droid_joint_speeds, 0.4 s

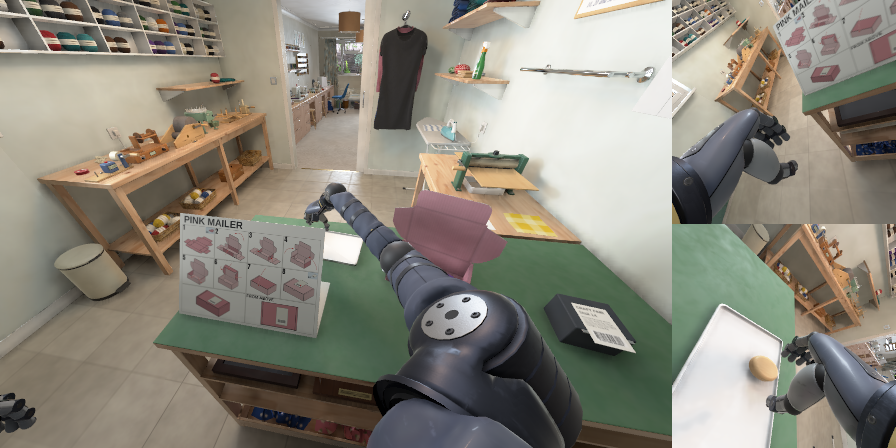R joints 44 44 -13 56 46 -60 -31, 653 -562 73, 5 -25 -97, 99 17 1, 65, tips 15 6 124, 21 87 125, 4 87 125, -13 87 121, -27 89 109. L joints 44 60 -41 125 61 -65 21, 496 190 181, 11 -8 -99, -82 56 -14, 33, tips 15 -23 125, 21 -71 125, 4 -71 125, -13 -71 121, -27 -74 109. Torso joints 737. Base. Head -48 36. Camera 109 -65 614, 54 -60 -59, -74 -67 0

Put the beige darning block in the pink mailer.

[0.15, -0.07, -0.04, -0.25, 0.14, 0.05, -0.40, 0.32, 0.000, 0.000, 0.000, 0.000, 0.000, 0.000, 0.000, 0.000, 0.000, 0.000, 0.000, 0.000, 0.000, 0.000, 0.000, 0.00, 0.00, 0.00, 0.00, 0.00, 0.00, 0.00, 0.65, 0.000, 0.000, 0.000, 0.000, 0.000, 0.000, 0.000, 0.000, 0.000, 0.000, 0.000, 0.000, 0.000, 0.000, 0.000, 0.000, 0.000, 0.000, 0.000, 0.00, 0.00]
